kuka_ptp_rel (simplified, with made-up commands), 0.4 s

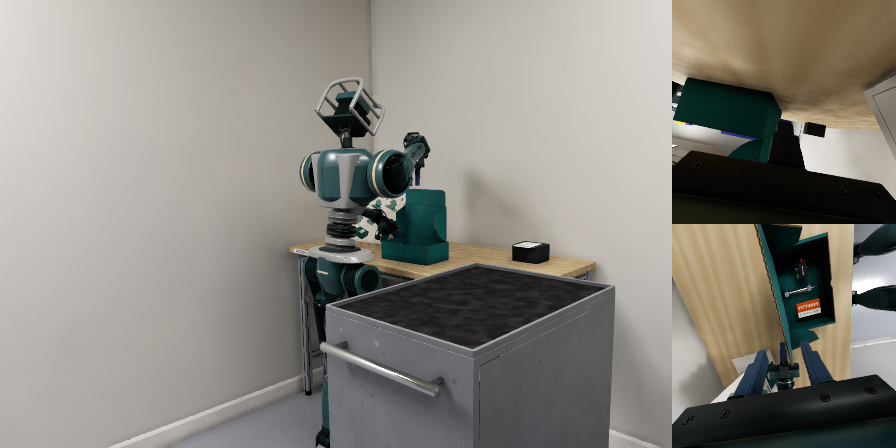R joints 109 -19 -104 31 -64 97 -45, 529 103 342, 0 -1 -100, -100 -7 1, 46. L joints 57 28 -61 26 -52 88 -113, 551 216 62, -7 -88 -46, 100 -8 0, 0. Torso joints 496. Base. Camera -1395 -1621 533, 63 76 -14, 76 -64 -3

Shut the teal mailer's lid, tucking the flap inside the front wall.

R: PTP_REL {A1 0.52, A2 1.52, A3 0.31, A4 4.03, A5 0.17, A6 -0.82, A7 1.79}
L: PTP_REL {A1 -2.51, A2 1.40, A3 0.35, A4 7.70, A5 0.15, A6 -5.33, A7 3.75}
